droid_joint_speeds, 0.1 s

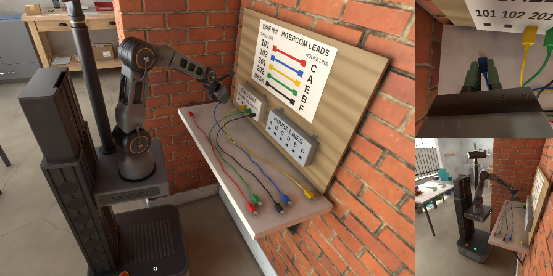R joints -27 6 116 -9 19 12, 503 216 119, 59 24 -77, 38 -92 0, 17. Torso joints 399. Base. Camera 116 -806 679, 24 77 -59, 96 -26 5

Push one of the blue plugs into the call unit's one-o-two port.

[0.03, 0.16, -0.13, -1.08, 0.24, 1.61, 1.00, 0.000, 0.000, 0.000, 0.00]
